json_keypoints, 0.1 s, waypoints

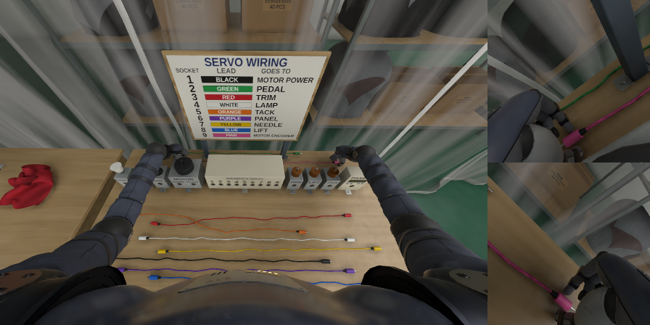R 617 -489 15, 1 -19 -98, 100 -1 1, 10, tips 14 29 124, 15 65 126, 6 43 74, -10 40 66, -21 39 59. L 628 323 15, 0 0 -100, -100 2 0, 11, tips 15 -29 124, 15 -65 125, 6 -44 74, -10 -40 66, -21 -39 60. Base. Head 0 54. Camera 119 1 699, 58 0 -81, 0 -100 0
{"right": {"points": [615.8, -466.1, 133.1, 602.0, -488.6, 15.1, 632.4, -488.9, 15.4], "thumb": [14.1, 28.8, 124.4], "index": [14.9, 65.0, 125.7], "middle": [6.3, 43.3, 74.3], "ring": [-9.6, 40.2, 65.8], "little": [-20.9, 38.8, 59.4]}, "left": {"points": [628.5, 322.9, 134.7, 613.2, 323.2, 14.7, 643.8, 322.5, 14.7], "thumb": [15.0, -28.9, 124.3], "index": [15.5, -65.4, 125.2], "middle": [6.2, -43.6, 74.3], "ring": [-9.7, -39.9, 66.2], "little": [-21.2, -39.3, 59.6]}, "base": [0.0, 0.0, 0.000], "head": [0.000, 0.950]}

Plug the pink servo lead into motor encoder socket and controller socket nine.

{"right": {"points": [616.8, -466.1, 127.1, 602.0, -488.7, 9.1, 633.0, -489.0, 9.4], "thumb": [14.8, 28.1, 124.9], "index": [14.7, 65.3, 125.7], "middle": [6.2, 43.2, 73.7], "ring": [-9.7, 40.4, 65.4], "little": [-20.7, 38.8, 59.3]}, "left": {"points": [629.8, 322.4, 128.5, 612.7, 323.2, 8.7, 644.7, 322.2, 8.4], "thumb": [14.8, -28.4, 124.5], "index": [14.6, -65.9, 125.7], "middle": [6.1, -43.2, 73.4], "ring": [-9.8, -40.1, 66.3], "little": [-21.0, -39.3, 59.7]}, "base": [-0.1, 0.0, 0.000], "head": [0.007, 0.950]}
